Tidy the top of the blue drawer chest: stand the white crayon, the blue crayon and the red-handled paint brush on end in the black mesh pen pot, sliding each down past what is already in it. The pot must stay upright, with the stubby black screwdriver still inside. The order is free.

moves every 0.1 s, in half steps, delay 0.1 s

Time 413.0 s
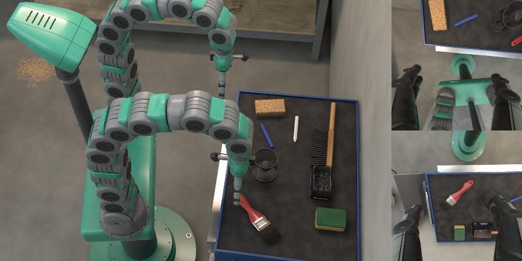C554 R516870467500600500512500599126t500425646i512574647m488574647e454792474 L507860559500600500488500401126t500575645i512426647m488426647e447789577

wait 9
L502500498t500499500i500501500m500501500
L514506493500504500500t500494500i500506500m500506500
L527512487500510500500t500488500i500512500m500512500
L536520481500520500500t500488500i500512500m500512500
L541526478500530500500t500490500i500511500m500511500
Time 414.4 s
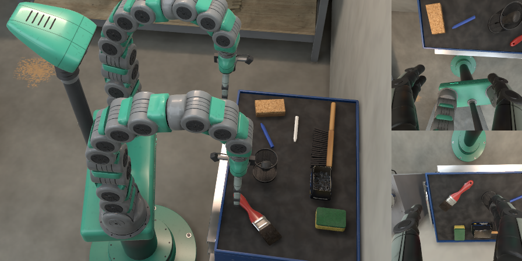C554 R516870467500600500512500599126t500425646i512574647m488574647e454792474 L511861557500600500483500401114t500566646i512435647m488435647e450790576

L544530476500534500500t500493500i500511500m500511500
L545536476500536500500t500495500i500511500m500511500
L548542475498536498500t500495500i500511500m500511500
L548544475498534498500t500494499i500511497m500511497
L544544476500534500500t500493499i500511493m500511493
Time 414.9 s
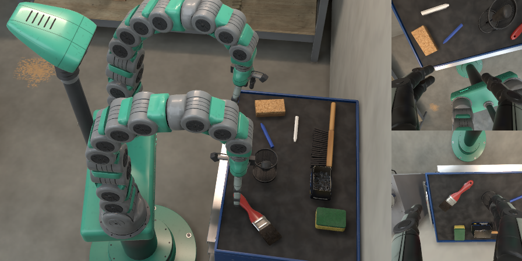C554 R516870467500600500512500599126t500425646i512574647m488574647e454792474 L524871550500600500452500412087t500556646i512451647m488451647e464795572

L544546476500534500500t500492500i500512488m500512488
L545550478500534498500t500491498i500512487m500512487
L543550478498532498500t500491494i500511490m500511490
L541550478498532498500t500491491i500511495m500511495
L539554479500534498500t500490488i500509498m500509498
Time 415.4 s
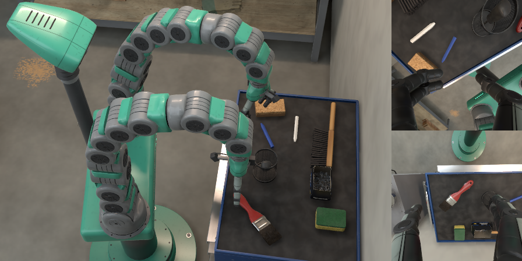C554 R516870467500600500512500599126t500425646i512574647m488574647e454792474 L536884544499600500427499432055t500542642i512470631m488470631e478803567

L536556481500534498500t500488489i500505499m500505499
L534554482498534498500t500490493i500503500m500503500
L530556484498534500500t500493497
L527560487500532500500t500495499
L523562488500526498500t500495500
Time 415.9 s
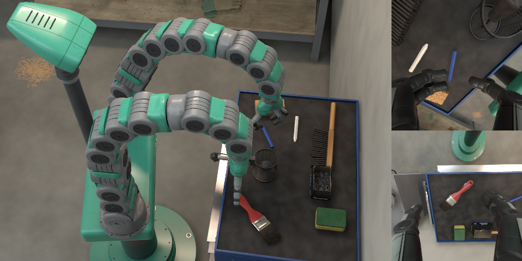C554 R516870467500600500512500599126t500425646i512574647m488574647e454792474 L545900539499600500409499459033t500528629i512477631m488477631e489811563

L514558491498518498500t500495500
L507548495t500494499i500502499m500502499
L504534499t500501500i500501500m500501500
L502516500500500500500t500501500
L500504500
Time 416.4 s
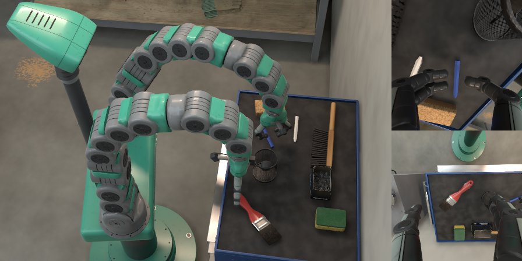C554 R516870467500600500512500599126t500425646i512574647m488574647e454792474 L548913537500600500405500469027t500523629i512479630m488479630e495819561

hold
hold
L500512498
L499524496t500497500i500502500m500502500
L499532496t500498499i500502499m500502499
L500534498t500495498i500504498m500504498
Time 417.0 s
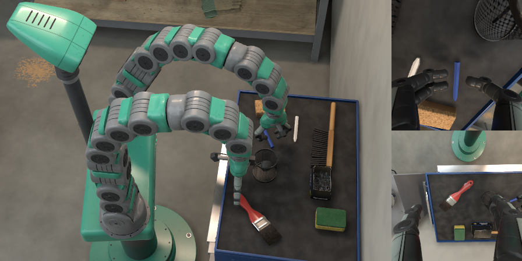C554 R516870467500600500512500599126t500425646i512574647m488574647e454792474 L548916537499600500405499469027t500523629i512479631m488479631e496820560

L500534500t500499500i500501500m500501500
L498530500t500497499i500503499m500503499
L498526500t500500501i500500501m500500501
L500520500t500499500i500501500m500501500
L502512500t500500501i500501501m500501501
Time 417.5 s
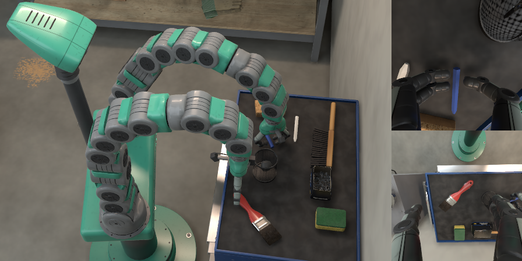C554 R516870467500600500512500599126t500425646i512574647m488574647e454792474 L548924537499600500405499469020t500519628i512482630m488482630e498824559

L502506500t500496501i500504501m500504501
Li500504501m500504501
Lt500496500i500505500m500505500
Lt500496500i500505500m500505500
Li500505500m500505500
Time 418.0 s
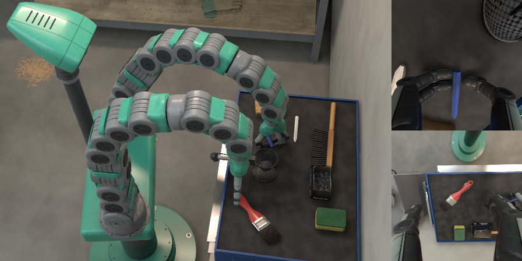C554 R516870467500600500512500599126t500425646i512574647m488574647e454792474 L548926537500600500405500469013t500516630i512486631m488486631e499825559

Lt500501500i500505500m500505500
Lt500498498i500502498m500503498
Lt500493495i500505496m500505496
Lt500488493i500507495m500507495
L500498500t500490494
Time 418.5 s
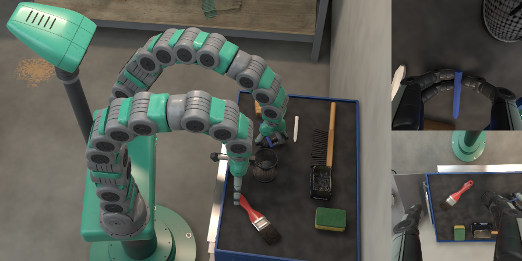C554 R516870467500600500512500599126t500425646i512574647m488574647e454792474 L548926537500600500405500469008t500515629i512489630m488490630e498825559

L498482500t500490495i500509496m500509496
L498460498
L498436491494502499500m500509495
L493418484488504500500
L487410475473510503500e480466561
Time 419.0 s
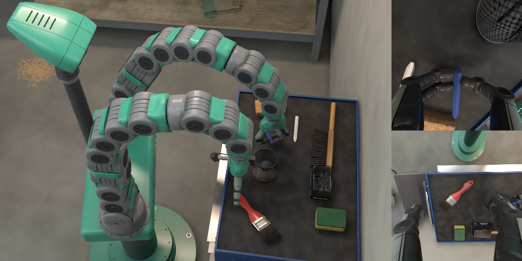C554 R516870467500600500512500599126t500425646i512574647m488574647e454792474 L548917536500600498405500470006t500513628i512490630m488490631e496820560

L484408466457514502500
L482412460447514502500
L479420453445516499500
L476426446445516497500
L474432444444514497500
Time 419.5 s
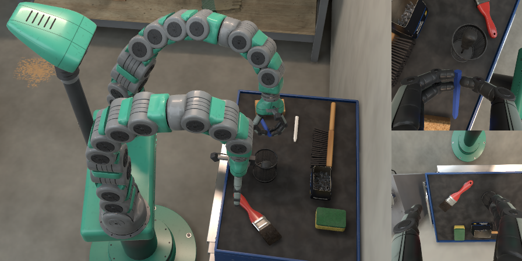C554 R516870467500600500512500599126t500425646i512574647m488574647e454792474 L544893525498592460402491483006t500513628i512490630m488490630e490814581

L473440442442514495500
L475444440440512492500
L477454442439512490500
L476466446439510490500
L478478457443508491500e512590553
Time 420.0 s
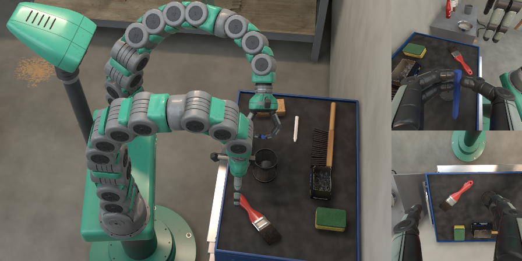C554 R516870467500600500512500599126t500425646i512574647m488574647e454792474 L537876508496559419400494501006t500513628i512490630m488490630e489826601

L486488467449506490500e513586539
L492500478459504492500e513574527
L495506487471502494500e511552515
L499506496484500497500e507526507
Le502508502
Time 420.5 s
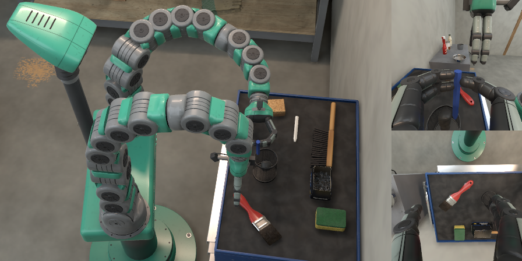C554 R516870467500600500512500599126t500425646i512574647m488574647e454792474 L533872499494521402400504507006t500513628i512490630m488490630e492846610

hold
hold
L500508500
L502518502500498498500
L503528505e501506504
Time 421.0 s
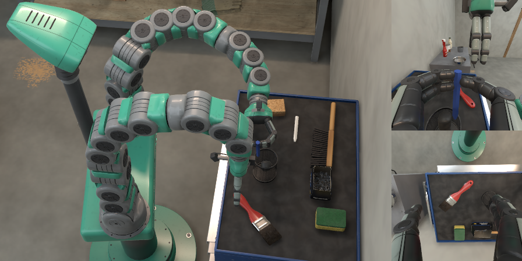C554 R516870467500600500512500599126t500425646i512574647m488574647e454792474 L533873499494518402400505507006t500513628i512490630m488490630e492847611

L503534507500498498500e505502503
L502540509e507506504
L502542509e510510502
L502542509e512510500
L502542509e512508500
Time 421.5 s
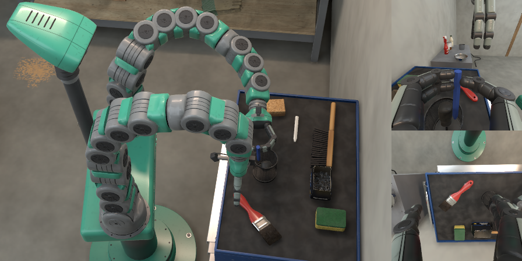C554 R516870467500600500512500599126t500425646i512574647m488574647e454792474 L534883501496518402400506505006t500513628i512490630m488490630e494850612

L502542509e513508498
L505542507t500491496i500509494m500509494e515510499
L503538507e513506496
L501530506t500493497i500507496m500507496e511502496
L501522504t500497499i500502499m500502499e509500496
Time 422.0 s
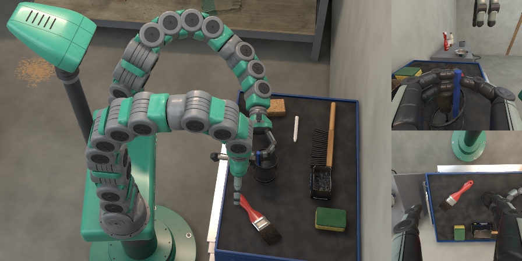C554 R516870467500600500512500599126t500425646i512574647m488574647e454792474 L534894503496518402400506505006t500513629i512490630m488490630e497853612

L502516502t500500499i500499500m500499500e507498495
Lt500501499i500499500m500499500
Lt500502499i500498500m500498500
Lt500502500i500498500m500498500
Lt500506500i500493500m500493500
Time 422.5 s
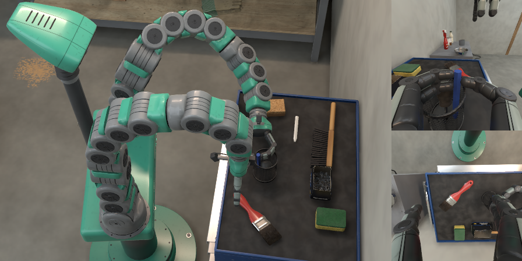C554 R516870467500600500512500599126t500425646i512574647m488574647e454792474 L534898504496519402400506505010t500515628i512488631m488488631e499853611

Lt500506501
Lt500503501
hold
L500498502t500501501i500498500m500498500
L503482517t500502500i500498500m500498500
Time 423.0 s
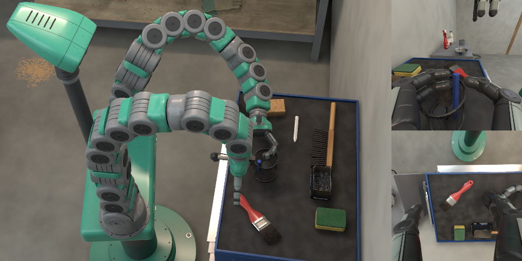C554 R516870467500600500512500599126t500425646i512574647m488574647e454792474 L535898504496519402400506505022t500520629i512481631m488481631e499853611

L507464534502500500500
L516454552515500499500
L524454562531500496500t500501500i500498500m500498500
L536462564544498494500
L545476562552498494500i500499500
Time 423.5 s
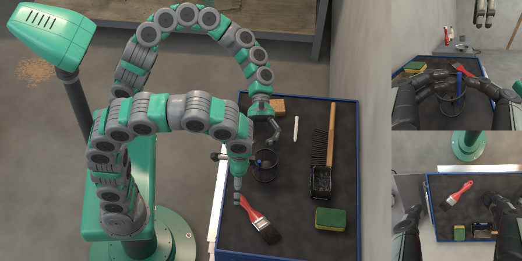C554 R516870467500600500512500599126t500425646i512574647m488574647e454792474 L538889514496530405400507506026t500522629i512479631m488479631e494838612

L548494554555500493500
L555504550556500493500
L558516546556500495500
L558526544556500495500
L560536538556500493500
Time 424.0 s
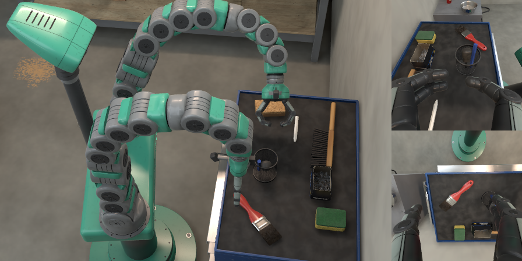C554 R516870467500600500512500599126t500425646i512574647m488574647e454792474 L552888530500573432401508509028t500523629i512478631m488478631e494816593

L556542534556500493500
L551550531558500495500
L548554526556502495500
L539560520552502496500
L529564516544500496500
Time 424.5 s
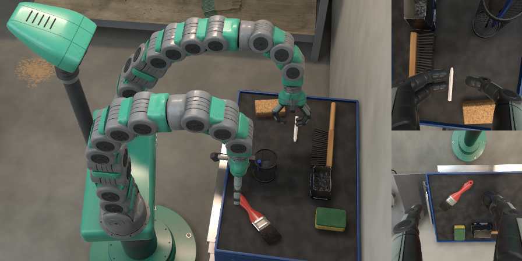C554 R516870467500600500512500599126t500425646i512574647m488574647e454792474 L566900541503598478401507514028t500523629i512478631m488478631e504819569

L518558510525500497500
L509544506509500498500
L504526503502500498500
hold
hold
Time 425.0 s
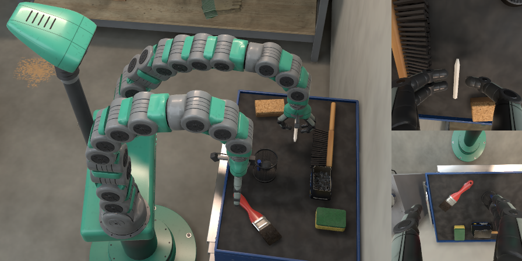C554 R516870467500600500512500599126t500425646i512574647m488574647e454792474 L571913544505600499401505516028t500523629i512478631m488478631e508828559

hold
L500512498
L501524496t500497500i500503500m500503500
L501530496t500497499i500502499m500502499
L500534498t500498500i500502500m500502500
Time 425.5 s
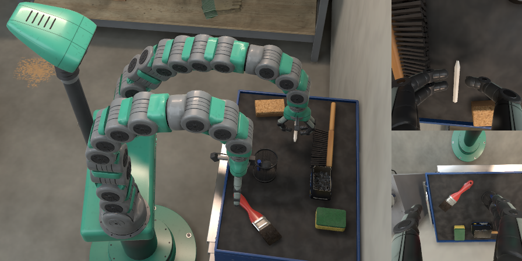C554 R516870467500600500512500599126t500425646i512574647m488574647e454792474 L571917544505600499401505516025t500521629i512479631m488479631e509829559

L500534500t500498499i500502499m500502499
L500528500t500495498i500505498m500505498
L500522500t500501500i500501500m500501500
L500518500t500498499i500502499m500503499
L500512500t500498501i500503501m500503501
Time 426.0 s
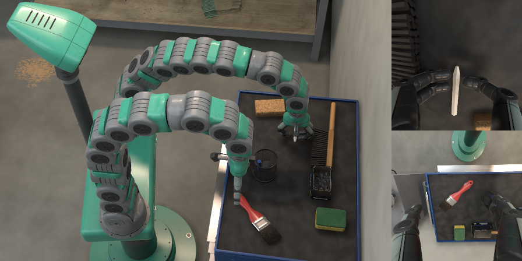C554 R516870467500600500512500599126t500425646i512574647m488574647e454792474 L571925543505600499401505516019t500518628i512483630m488482630e510832557

L502506500t500497501i500504501m500504501
Lt500497501m500504501
Lt500497501i500504501m500505501
L500500500t500497500i500505500m500505500
Lt500497500i500505500m500505500
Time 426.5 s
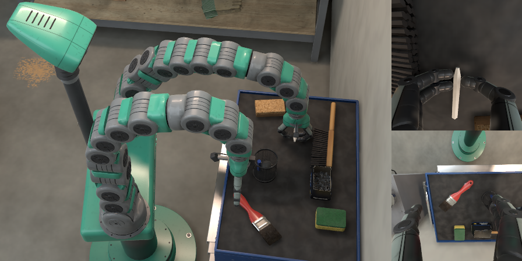C554 R516870467500600500512500599126t500425646i512574647m488574647e454792474 L571926543505600499401505516010t500515629i512487631m488487631e510833557

Lt500501500i500501499m500501499
Lt500496498i500503498m500504498
Lt500492495i500506496m500507496
Lt500488493i500508495m500509495
L500498500t500490493
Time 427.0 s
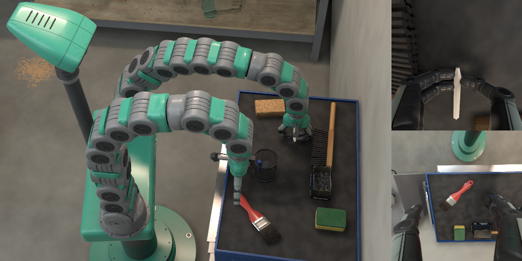C554 R516870467500600500512500599126t500425646i512574647m488574647e454792474 L571926543505600499401505516007t500513629i512489630m488490631e510833557

L500484498t500489494i500509496m500509495
L498464498t500490494
L495442493496500499500m500510495
L491424486492500500500i500509495
L486416477477498502500
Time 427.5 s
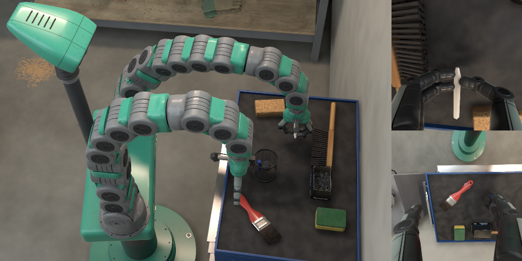C554 R516870467500600500512500599126t500425646i512574647m488574647e454792474 L571916542505600497401506516006t500513628i512490631m488490631e508829558

L482414468463496503500
L477416463454494505500
L474424456452494507500
L471432449451496509500
L470434447451496509500
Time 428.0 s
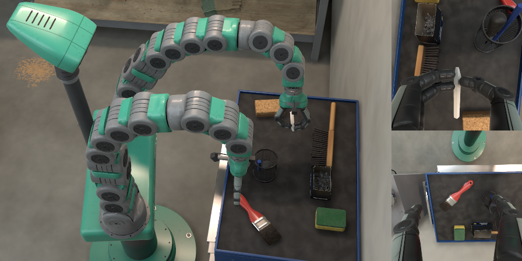C554 R516870467500600500512500599126t500425646i512574647m488574647e454792474 L565894531504592461401508509005t500513629i512490631m488490631e503818572

L468436445450496506500
L469440441450496506500
L469450441449496510500
L469454441447498510500
L468460445445498509500
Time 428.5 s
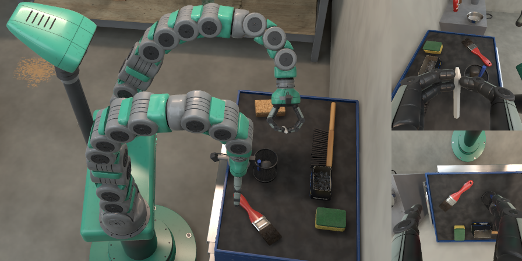C554 R516870467500600500512500599126t500425646i512574647m488574647e454792474 L556877514500565424400503502005t500513629i512490631m488490631e498816586

L471468449447498512500
L478478459449500510500
L482492468453500509500
L490500480464500509500
L493506486474502507500
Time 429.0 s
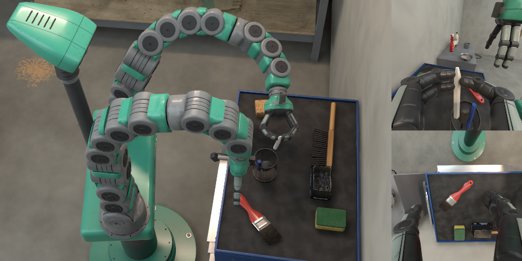C554 R516870467500600500512500599126t500425646i512574647m488574647e454792474 L550869502497523403400495502005t500513629i512490631m488490631e499830599

L497506493
L498502498496500501500
L500500500
hold
L500502502500500498500
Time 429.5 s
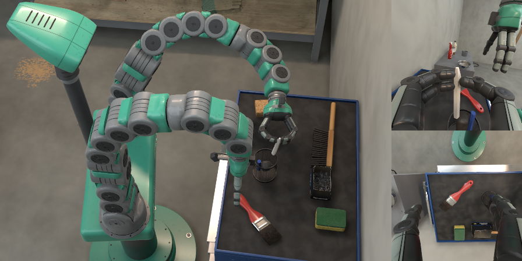C554 R516870467500600500512500599126t500425646i512574647m488574647e454792474 L549870501496514401400493503005t500513629i512490631m488490631e502838601

L499508504501500496500
L499516506500502492500
L499526506
L499534506501500496500
L496540507
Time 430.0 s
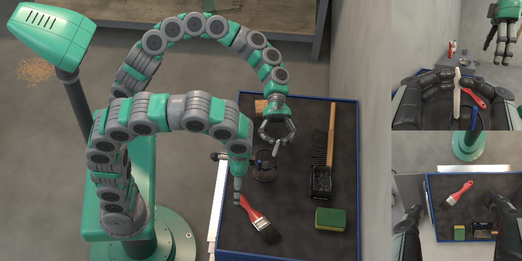C554 R516870467500600500512500599126t500425646i512574647m488574647e454792474 L549875502496514401400497504005t500513629i512490631m488490631e502840602

L496542507
L499544506
L499544506
L496544507
L496544507
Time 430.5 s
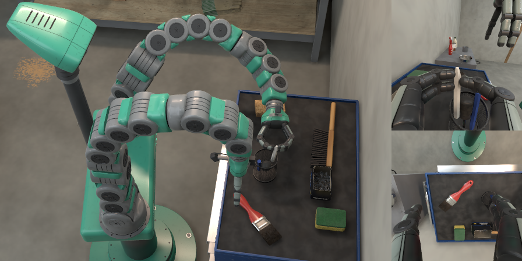C554 R516870467500600500512500599126t500425646i512574647m488574647e454792474 L548886504496514401400498503005t500513629i512490631m488490631e504847605

L497540505
L497534504t500493496i500507496m500507496
L499526504t500498499i500503499m500503499
L499516504t500501500i500499500m500499500
L500508502t500501500
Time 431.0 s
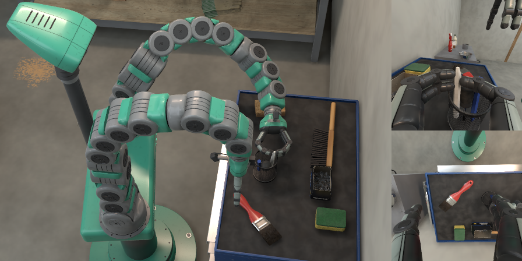C554 R516870467500600500512500599126t500425646i512574647m488574647e454792474 L547896505496514401400498503006t500513629i512490631m488490631e506853607

Lt500502500i500497500m500497500
Lt500503500i500497500m500497500
Lt500506500i500493500m500493500
Li500493500m500493500
Li500495500
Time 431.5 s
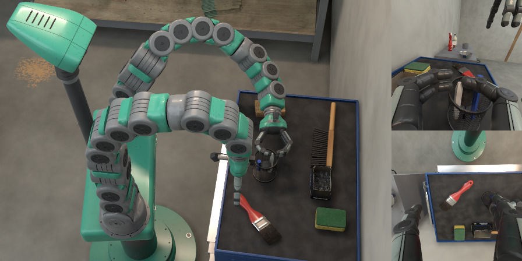C554 R516870467500600500512500599126t500425646i512574647m488574647e454792474 L547896505496515401400498503016t500518629i512485631m488485631e506854607

hold
R499500496 L502496502t500501501i500499500
R491500476500506500500 L502480513t500502501i500498500m500498500
R480500449500512500500 L500462522504500501500
R469500422500522500500 L495450517519498508500
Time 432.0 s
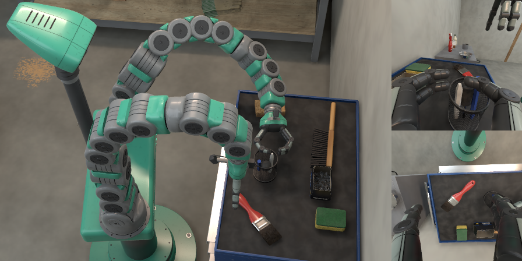C554 R515870463500600500515500599126t500425646i512574647m488574647e453792472 L547893507496515401400498503023t500521630i512480631m488480631e505853608

R460500404500532500500 L492450500536496513500t500502500i500498500m500498500
R456500395500536500500 L490462480546494517500t500507501i500493500m500493500
R456500393498536500500 L485478460549492518500t500512501i500488501m500488501
R457500398498536502500 L483494442552490516500t500514506i500486507m500486507
R462500407500532502500 L483502431550488516500t500514510i500486510m500486510
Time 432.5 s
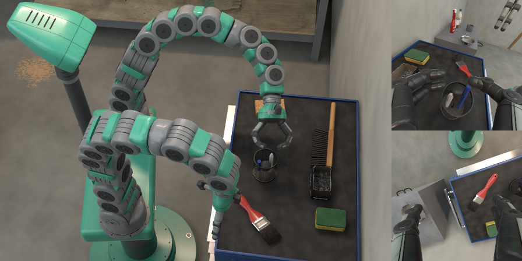C554 R504870436501600500544499590126t500425646i512574647m488574647e446792459 L545884503497550413401484495041t500530631i512472632m488472632e497826593

R470500425500522500500 L485512424550486514500
R478500445498514500500 L482522419548484514500
R488500469 L480530416547484511500t500502501
L482534417547482509500t500502501
L484540417546482507500t500500499
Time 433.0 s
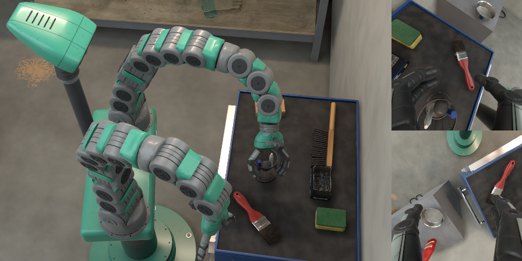C554 R498870421500600500557500582126t500425646i512574647m488574647e442793450 L540891482498584445406479472064t500542641i512460641m488460641e488815553

L481546421546482507500
L485548432542482506500t500499499e520554402
L489542443536482503500e523550415
R500500500 L491542451533484500500e522556419
L492548460531486500500e520562422
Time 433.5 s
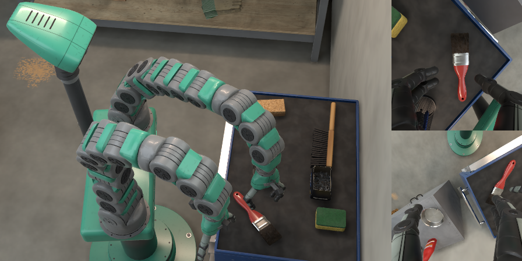C554 R498870421500600500557500582126t500425646i512574647m488574647e442793450 L536903464499598482413490451064t500541640i512460641m488460641e491827522

L493550464529486500500e520568422
R500500500 L495548473518490500500e510554439
L497546483508496500500e501530465
L499532494
hold
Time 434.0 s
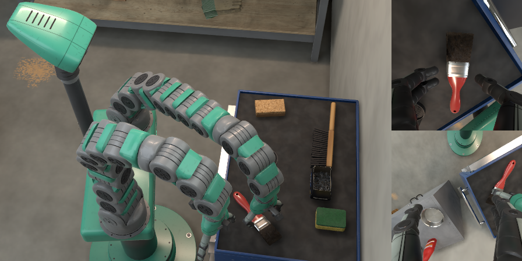C554 R498870421500600500557500582126t500425646i512574647m488574647e442793450 L535915457500600500418500443064t500541640i512460641m488460641e495842505

L500502500
hold
Lt500499499i500501499m500501499
L500506500
L500512498
L500518498
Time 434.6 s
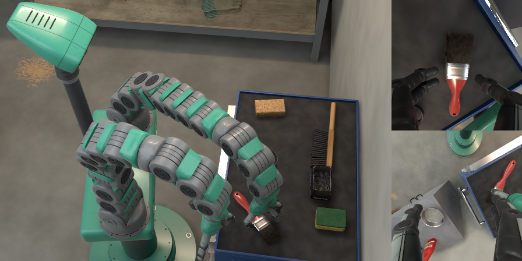C554 R498870421500600500557500582126t500425646i512574647m488574647e442793450 L535917457500600500418500443063t500541639i512461640m488461640e494842505

L500524500i500501499m500501499
L500524500t500498500i500501500m500501500
L500520500t500495500i500504499m500504499
L500516500t500498498i500503496m500503496
L500514500t500497497i500501500m500501500
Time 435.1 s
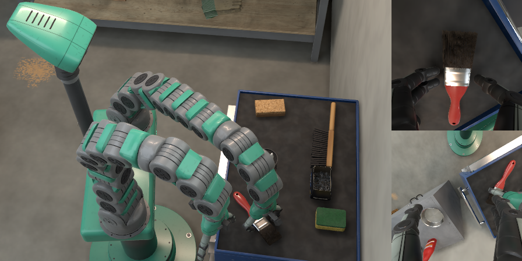C554 R498870421500600500557500582126t500425646i512574647m488574647e442793450 L535922457500600500418500443059t500538639i512462640m488462640e494844504

L500512500t500494498i500504499m500504499
L500512502t500501498i500501496m500501496
L498512502t500499495i500503494m500503494
Lt500500495i500502494m500502494
L500506500t500498496i500503496m500503496
